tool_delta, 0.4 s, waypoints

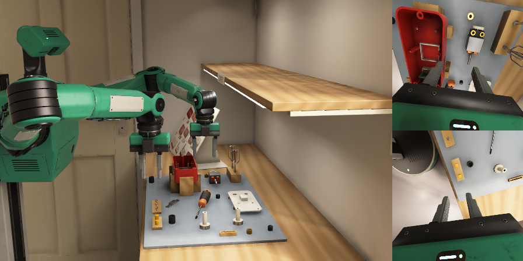R -135 393 1221, 0 100 1, 100 0 -3, 36. L 28 440 1611, -1 100 -5, 100 1 5, 63. Base. Camera 577, 0 21 98, 100 1 0

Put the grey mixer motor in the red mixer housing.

R500500500 L539535543500505503500 B500500500
